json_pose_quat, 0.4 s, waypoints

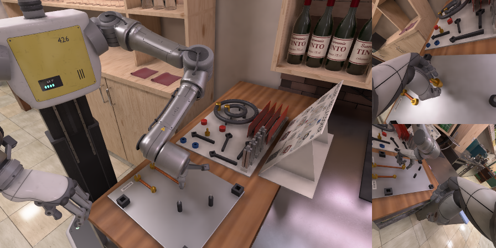R 564 -176 221, 0 -1 -100, 64 77 0, 38, tips 14 24 134, 25 78 135, 6 78 135, -11 78 131. L 549 165 47, 0 0 -100, 80 -60 0, 32, tips 15 -26 134, 25 -75 135, 7 -75 136, -11 -43 71. Base. Camera 990 -165 676, -63 52 -58, 66 75 -5
{"right": {"position": [0.564, -0.176, 0.221], "rotation": [0.002, 0.340, 0.940, -0.002], "gripper": 0.038, "thumb": [0.014, 0.024, 0.134], "index": [0.025, 0.078, 0.135], "middle": [0.006, 0.078, 0.135], "ring": [-0.011, 0.078, 0.131]}, "left": {"position": [0.549, 0.165, 0.047], "rotation": [0.000, 0.894, 0.448, -0.001], "gripper": 0.032, "thumb": [0.015, -0.026, 0.134], "index": [0.025, -0.075, 0.135], "middle": [0.007, -0.075, 0.136], "ring": [-0.011, -0.043, 0.071]}, "base": [0.000, 0.000, 0.000]}

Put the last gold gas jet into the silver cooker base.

{"right": {"position": [0.564, -0.177, 0.221], "thumb": [0.014, 0.023, 0.134], "index": [0.025, 0.078, 0.136]}, "left": {"position": [0.523, 0.215, 0.086], "rotation": [-0.001, 0.850, 0.527, 0.001], "thumb": [0.014, -0.027, 0.134], "ring": [-0.011, -0.043, 0.070]}}
